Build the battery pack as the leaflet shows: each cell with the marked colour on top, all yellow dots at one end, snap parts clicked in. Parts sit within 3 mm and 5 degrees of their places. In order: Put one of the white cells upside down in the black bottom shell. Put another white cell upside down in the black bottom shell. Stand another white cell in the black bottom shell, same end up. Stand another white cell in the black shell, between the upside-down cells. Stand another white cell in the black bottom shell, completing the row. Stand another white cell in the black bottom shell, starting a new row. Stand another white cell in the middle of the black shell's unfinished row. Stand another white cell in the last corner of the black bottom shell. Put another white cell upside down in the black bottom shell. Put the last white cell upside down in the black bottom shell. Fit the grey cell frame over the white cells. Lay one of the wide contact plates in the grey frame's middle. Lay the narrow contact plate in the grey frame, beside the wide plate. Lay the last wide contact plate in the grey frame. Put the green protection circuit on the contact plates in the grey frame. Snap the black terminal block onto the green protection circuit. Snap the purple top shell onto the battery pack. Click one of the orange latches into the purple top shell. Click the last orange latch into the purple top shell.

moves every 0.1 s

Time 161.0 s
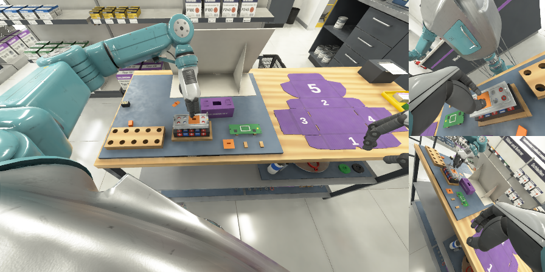C555 R593562287500600500455500589022t515528624i523565625m506565625e626543204 L487584337499600498463502593005t515468624i516439625m507455572e421543330

L489494504500480500500
L489494504500480500500m500501501e475492490
L489494504500480500500
L489494504500480500500m500501501
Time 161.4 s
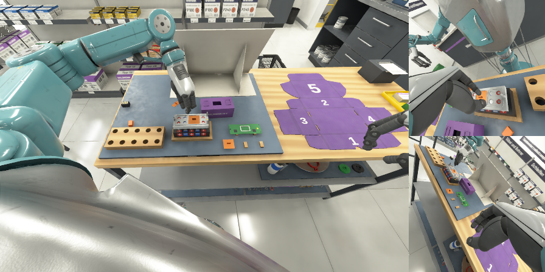C555 R593562287500600500455500589022t515528624i523565625m506565625e626543204 L483581339499600498438501578005t515468624i516439625m507456574e411541326

L489494504500480500500
L489494504500480500500
L489494504501480500500
L489494504501480500500
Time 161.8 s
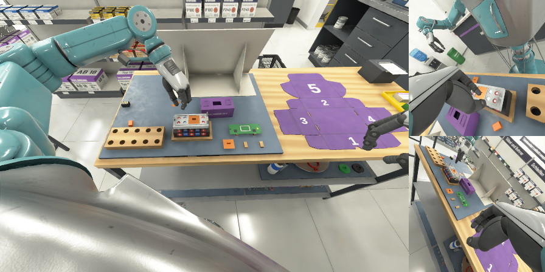C555 R593562287500600500455500589022t515528624i523565625m506565625e626543204 L479579341500600498420501560005t515468624i516439625m507457574e402539321

L489494504500481499500
L489494504500481499500
L489495505500480500500
L490497506500480500500
